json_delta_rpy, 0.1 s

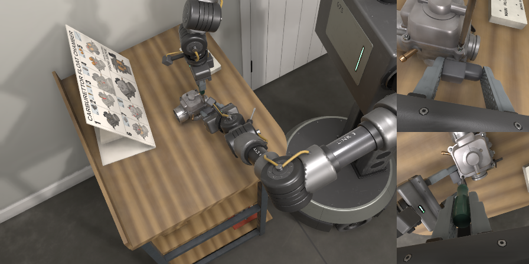R 537 -101 974, 1 0 -100, 5 -100 0, 18. L 523 -86 834, 20 -79 -58, -97 -24 0, 50. Base. Camera 623 654 1989, -3 -50 -86, -96 26 -12

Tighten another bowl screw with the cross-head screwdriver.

{"right": {"position": {"x": -0.1, "y": 0.5, "z": -0.2}, "rotation": {"roll": -0.1, "pitch": 0.1, "yaw": -12.2}, "grip": 0.07}, "left": {"grip": 0.37}}
